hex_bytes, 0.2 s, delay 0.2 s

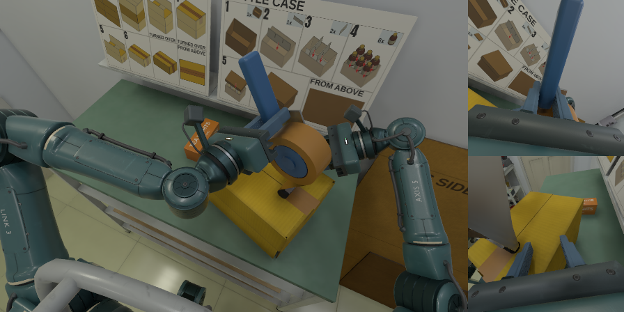R 154 470 321, -86 50 9, 10 1 99, 50. L 71 306 302, 69 -1 73, 61 -54 -58, 22. Base. Camera 679, -1 82 57, 100 1 0

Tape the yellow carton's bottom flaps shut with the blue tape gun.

7F58068088008008008AF8C866E8068027FE730EBB800800800
